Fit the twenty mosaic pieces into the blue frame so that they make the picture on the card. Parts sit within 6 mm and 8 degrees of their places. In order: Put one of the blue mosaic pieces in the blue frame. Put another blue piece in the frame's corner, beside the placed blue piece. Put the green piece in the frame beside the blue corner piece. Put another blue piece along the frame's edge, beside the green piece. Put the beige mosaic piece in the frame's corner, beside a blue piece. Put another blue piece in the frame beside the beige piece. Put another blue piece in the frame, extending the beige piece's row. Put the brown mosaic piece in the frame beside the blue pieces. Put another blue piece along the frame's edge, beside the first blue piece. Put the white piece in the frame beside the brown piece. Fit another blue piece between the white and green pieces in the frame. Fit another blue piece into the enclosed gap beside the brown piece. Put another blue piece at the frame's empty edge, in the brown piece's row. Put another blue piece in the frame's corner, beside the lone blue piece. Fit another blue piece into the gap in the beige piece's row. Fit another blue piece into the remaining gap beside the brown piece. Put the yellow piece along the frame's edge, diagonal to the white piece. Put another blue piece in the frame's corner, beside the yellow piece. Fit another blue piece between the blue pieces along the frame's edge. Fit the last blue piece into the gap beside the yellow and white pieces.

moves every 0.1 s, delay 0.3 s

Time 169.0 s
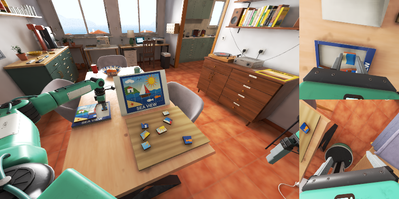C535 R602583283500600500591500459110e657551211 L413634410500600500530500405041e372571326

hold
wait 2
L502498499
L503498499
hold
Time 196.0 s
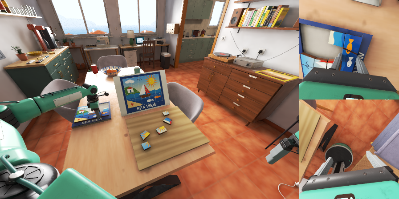C535 R602583283500600500591500459110e657551212 L405639396500600500536500407045e362569315

L500499499
hold
hold
hold
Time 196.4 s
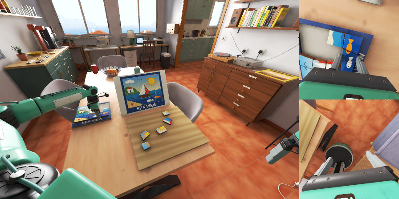C535 R602583284500600500591500459110e657551212 L405640396500600500536500407045e362569315

hold
hold
L501499499500500500510
L501499499500500500508
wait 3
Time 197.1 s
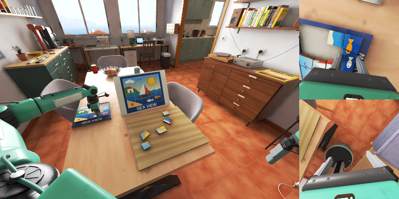C535 R602583284500600500591500459110e657551212 L405640396500600500536500407047e362569315

hold
L500494499
L500489499500500500504
L502484498500499500500
L506481496501497500500
L519483489501490501500
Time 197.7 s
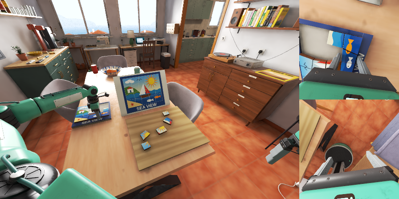C535 R602583283500600500591500459110e657551212 L405639396500600500536500407054e362569315

L534487483500482501500
L548492478500475500500
L557495476500471499500
L562498477500469500500
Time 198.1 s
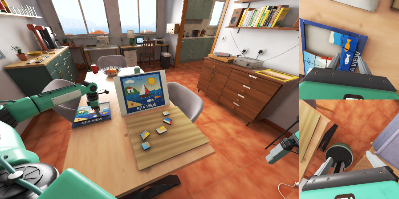C535 R602583283501600500591499459110e657551212 L409633394499600500542500409057e361568314

L562499479500468500500
L563500482500468500500e527516528
L564499484500468499500e533516531
L565499487500469499500e538518532
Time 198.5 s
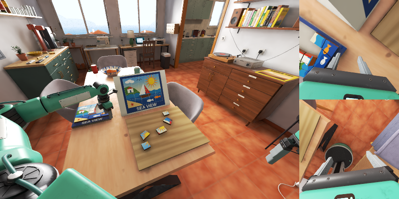C535 R602583284501600500591500459110e657551212 L435631384499600500579501438057e368574322

L565499489500469499500
L565499493500468500500
L565500496500468500500
L566502498501468499500
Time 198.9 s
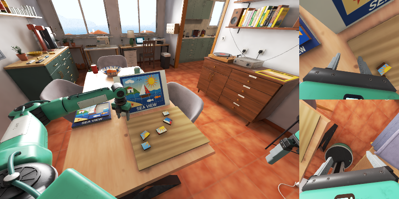C535 R602584283501600500591500459110e657551212 L459631378500600500597500475057e379579332

L565502500501469499500e558514524
L565502503500469499500e561511521
L565503506500469500500
L562504509501470500500
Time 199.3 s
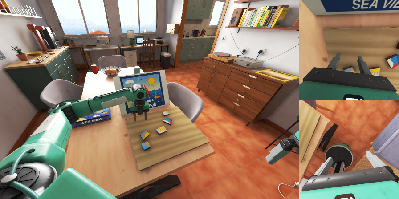C535 R602584283500600500591500459110e657551211 L491632376500600500596500527057e407589347

L558504510501471499500
L547503509501476499500
L534501508500482499500
L519500505501489499500
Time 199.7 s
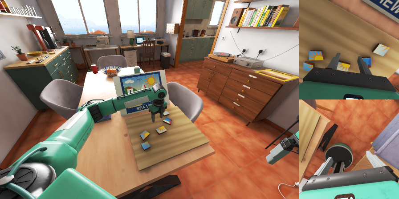C535 R602583283500600500591500459110e657551211 L515633379499600499578501563057e427592352

L508500503501495499500
L502500501
hold
L499499500500500500500
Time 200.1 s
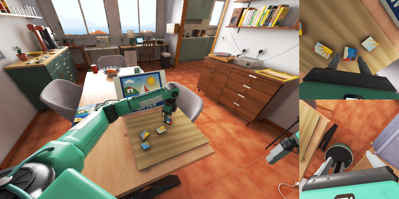C535 R602584283500600500591500459110e656551211 L531634382500600500557500582057e444593353

hold
hold
hold
hold
L498499500
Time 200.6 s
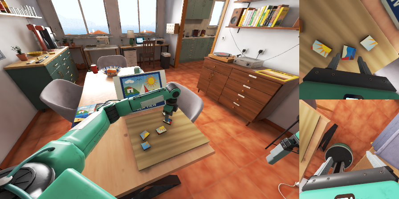C535 R602583283500600500591500459110e657551211 L532634383500600500556500583057e445593353

L497500500
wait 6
L499502499
L499505499
L500508498
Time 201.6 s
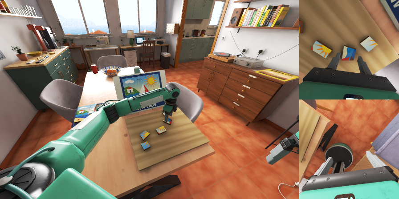C535 R602583283500600500591500459110e657551211 L532634383500600500556500583057e444593353

L500510498
L499510499e500502499
L499507500
L499503500
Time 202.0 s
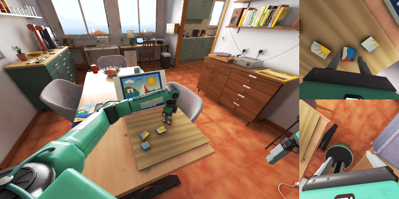C535 R602583283500600500591500459110e657551211 L532637382500600500556500583057e444594352

hold
hold
L499499499500500500474
hold
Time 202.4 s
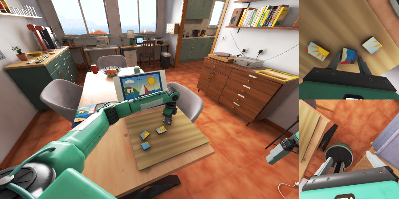C535 R602584283500600500591500459110e657551211 L532640383500600500556500583057e444595352

hold
hold
hold
hold
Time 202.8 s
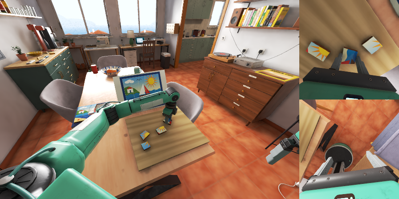C535 R602584283500600500591500459110e657551211 L532640382500600500556500583044e444595352

L499494500
L499488500
L499481499
L497478498500501500500
L490479497500504500500
L480484496500509500500
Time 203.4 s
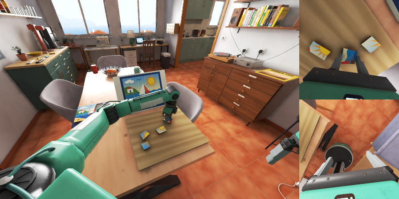C535 R602584283500600500591500459110e657551211 L532637382500600500556500583044e444594352

L461491493500517500500
L446495491500523500500e447495496
L437498490500527500500e438493492
L433499491500529500500
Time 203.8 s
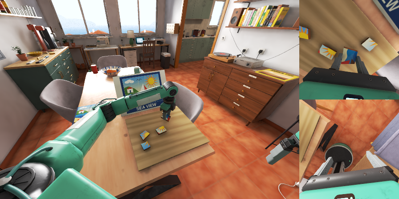C535 R602584283500600500591500459110e656551211 L526630381500600500564500576044e440591353

L432500493499530501500
L433499496499530501500
L433499498500530500500
L433499501500529500500
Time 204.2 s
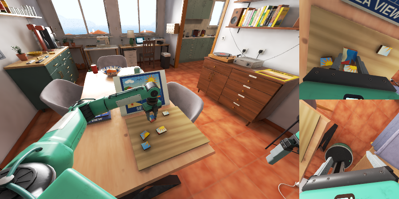C535 R602583283500600500591500459110e657551211 L499629377501600501589499545044e415589350

L433499504500529501500
L434500507499529501500
L435500511500530501500e461480471
L436500514500530500500e466478472
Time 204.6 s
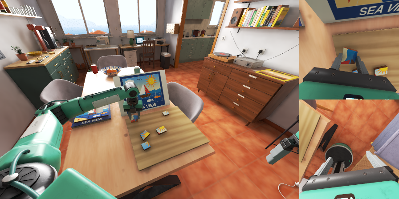C535 R602583283500600500591500459110e657551211 L471629378501600501600499502044e389584339

L437501518500529500500
L438503521500529501500
L440504526500530501500
L443504530500530500500
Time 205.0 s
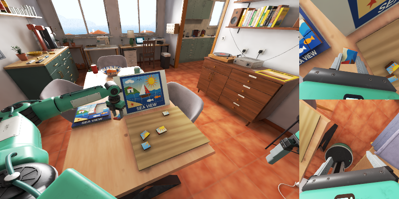C535 R602583283500600500591500459110e657551212 L443630383501600500591499459044e372575326

L447504533501529500500
L451504533501527501500
L461502529501522501500
L473501523501517500500
